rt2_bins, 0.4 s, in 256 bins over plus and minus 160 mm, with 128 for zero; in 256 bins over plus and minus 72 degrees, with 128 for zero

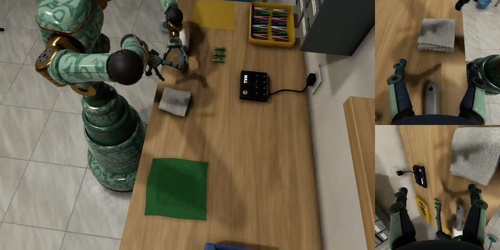R 352 -31 144, 74 -4 -67, -67 -2 -74, 83, tips 0 -50 96, 0 49 97. L 351 66 93, 11 -76 -64, -99 -3 -14, 83, tips 0 49 96, 0 -49 97. Camera 497 -662 920, -6 48 -87, 99 13 0

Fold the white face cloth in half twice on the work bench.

0 131 128 132 128 129 128 0 128 128 128 128 128 128 128 128 128 128 128 128 0 128 128 128 128 128 128
